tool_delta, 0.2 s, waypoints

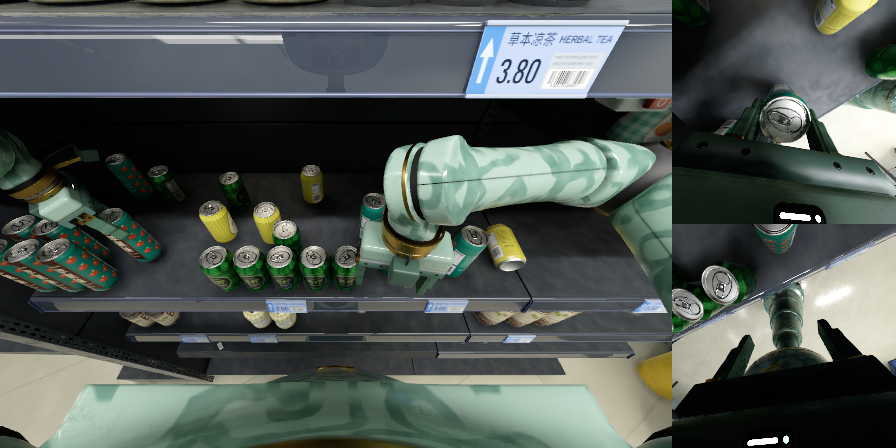R 90 347 166, 0 100 0, 98 0 -18, 89. L -488 383 318, 16 98 14, 69 0 -73, 57. Base. Head 0 50. Camera 524, 0 77 64, 100 0 0

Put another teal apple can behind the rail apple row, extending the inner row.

R500501500 L462465491500500497490 B500500500 E499500
